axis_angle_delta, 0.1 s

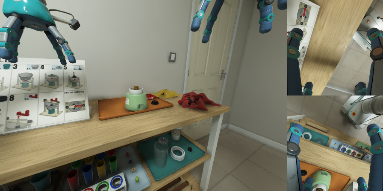R 373 -192 294, 0 0 -100, 0 100 0, 126, tips 0 -73 123, 72 0 123, 0 72 123, -72 0 123. L 455 240 241, 0 0 -100, 0 -100 0, 126, tips 0 73 123, 73 0 123, 0 -73 123, -73 0 123. Base. Camera 170 -6 207, 97 -7 -24, -7 -100 0

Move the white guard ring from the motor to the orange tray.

right position: 0.0 0.0 0.0
left position: 0.0 0.0 0.0
